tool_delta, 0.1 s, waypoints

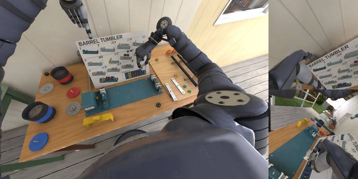R 49 395 416, -5 100 -8, -90 -8 -44, 12, tips 15 27 124, 16 64 125, 7 45 62, -10 42 56, -22 42 51. L -215 208 450, 0 100 0, 43 0 -90, 96, tips 15 12 123, 21 -106 124, 4 -106 125, -13 -107 122, -28 -104 102. Base. Camera 1386, 0 85 52, 100 0 0

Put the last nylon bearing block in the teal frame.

R514575508496502504488t502518495i502483495m500500500r500499501l501499501 L499500500 B500500501
